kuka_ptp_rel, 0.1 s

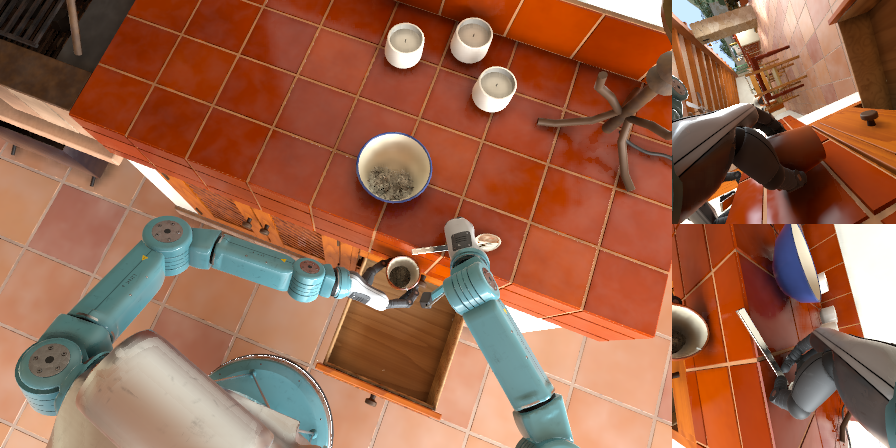R joints 111 64 -94 113 60 -61 19, 601 -308 879, 20 -32 -93, 86 51 0, 2, tips 17 34 107, 19 57 108, 7 45 64. L joints 75 5 -92 89 14 -22 -26, 515 -213 766, 79 -45 -42, 50 87 0, 61, tips 15 -11 125, 21 -86 125, 4 -87 125. Torso joints 157. Camera 305 -156 1857, 24 10 -97, 37 -93 -1

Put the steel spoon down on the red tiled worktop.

R: PTP_REL {A1 -0.22, A2 0.42, A3 0.20, A4 -2.23, A5 1.59, A6 1.54, A7 -3.19}
R: GRIP(0.5)
L: GRIP(46.1)
